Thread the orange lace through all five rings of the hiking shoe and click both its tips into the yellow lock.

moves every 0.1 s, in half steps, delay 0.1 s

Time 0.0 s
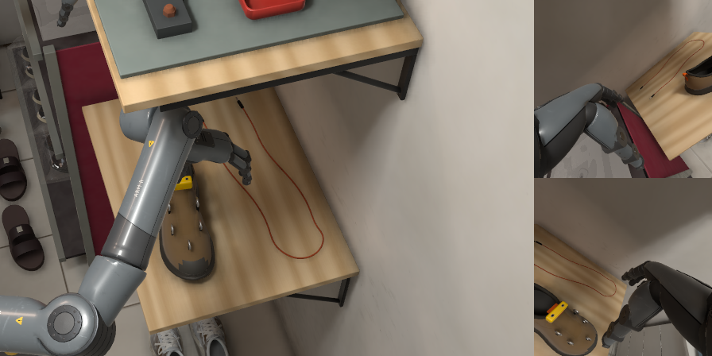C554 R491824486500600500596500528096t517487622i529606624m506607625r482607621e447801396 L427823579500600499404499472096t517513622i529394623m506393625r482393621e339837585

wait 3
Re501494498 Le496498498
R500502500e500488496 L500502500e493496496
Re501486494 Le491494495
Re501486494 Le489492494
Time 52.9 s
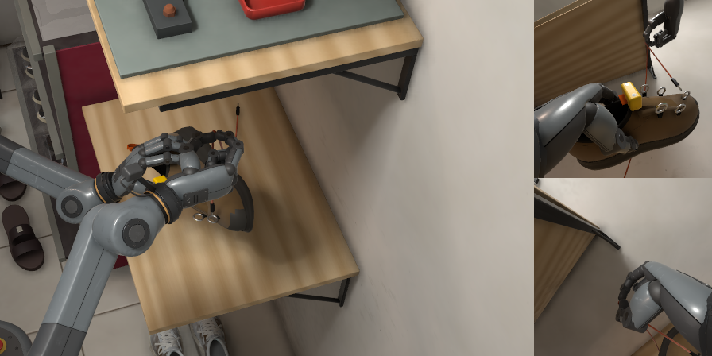C554 R496774468515500599599500485000t518537607i524549609m506545563r486543556e419824364 L478843499599511506491596475058t517491624i527418625m506414625r484412621e352858535

R497520501 Li500528494r495506500
R498524499 Li500528494r495506500
R498526499 Li500528494r495506500
R497526501e488514500 Li500528494r495506500
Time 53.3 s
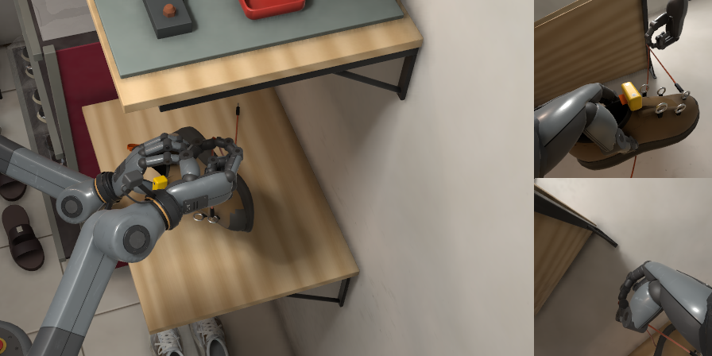C554 R496780468515500599599500485000t518537607i524549609m506545563r486543556e417828364 L478843499599511506491596475058t517491624i527418625m506414625r484412621e352858535

R499526502e489512498 Li500528494r495506500
R500526500 Li500528494r495506500
R498526499 Li500528494r495506500
R497526501 Li500528494r495506500
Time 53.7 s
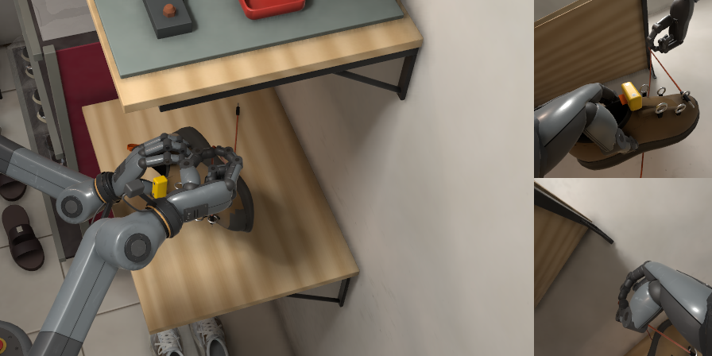C554 R496786468515500599599500485000t518537607i524549609m506545563r486543556e415831364 L478843499599511506491596475058t517491624i527418625m506414625r484412621e352858535

R497524501501500498500 Li500528494r495506500
R498522499 Li500528494r495506500
R498518499 Li500528494r495506500
R498512499 Li500528494r495506500
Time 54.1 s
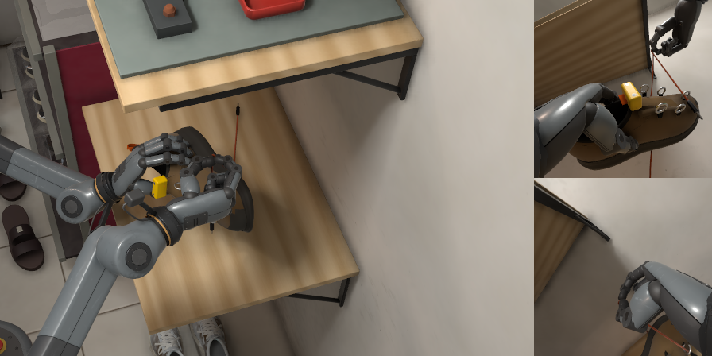C554 R496791468515500599599500485000t518537607i524549609m506545563r486543556e412834365 L478843499599511506491596475058t517491624i527418625m506414625r484412621e352858535

R500508500 Li500528494r495506500
R499504502 Li500528494r495506500
R497500501 Li500528494r495506500
Li500528494r495506500
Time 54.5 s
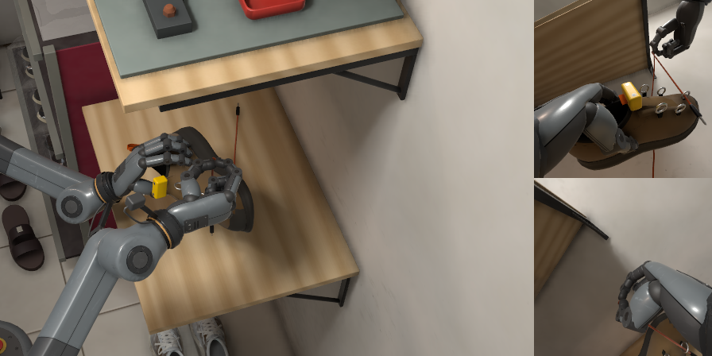C554 R496792468515500599599500485000t518537607i524549609m506545563r486543556e412835365 L478843499599511506491596475058t517491624i527418625m506414625r484412621e352858535

Li500528494r495506500
Li500528494r495506500
Li500528494r495506500
Li500528494r495506500
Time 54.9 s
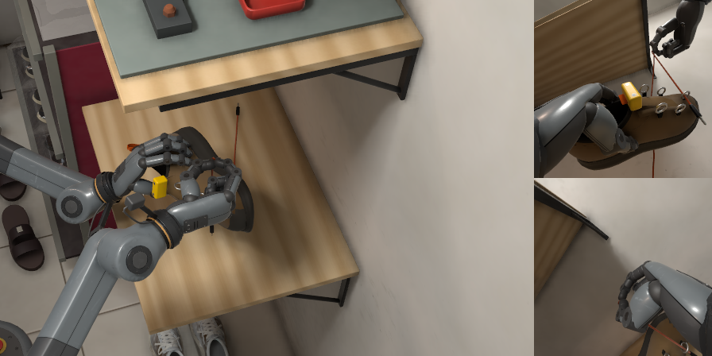C554 R496792468515500599599500485000t518537607i524549609m506545563r486543556e412835365 L478843499599511506491596475058t517491624i527418625m506414625r484412621e352858535

R499500502 Li500528494r495506500
R497502505499500502500 L498494499499500497500i500528494r495506500
R495506511497500501500 L498490499498500496500i500528494r495506500
R492510519494502501500 L501486498494500494500i500528494r495506500
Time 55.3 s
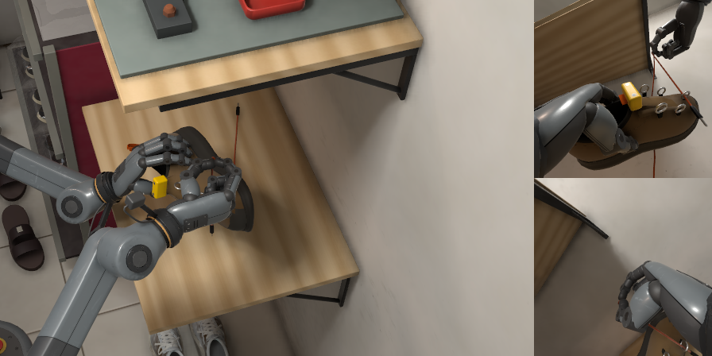C554 R496793469515501599599500485000t518537607i524549609m506545563r486543556e412835366 L478843499599510506491596475058t517491624i527418625m506414625r484412621e352858535

R492516523492504502500 L501482498491500492500i500528494r495506500
R492520526489504502500 L501478496489500491500i500528494r495506500
R493526522487504501500 L501474496488500490500i500528494r495506500
R493530510487506501500 L502474497488500490500i500528494r495507500
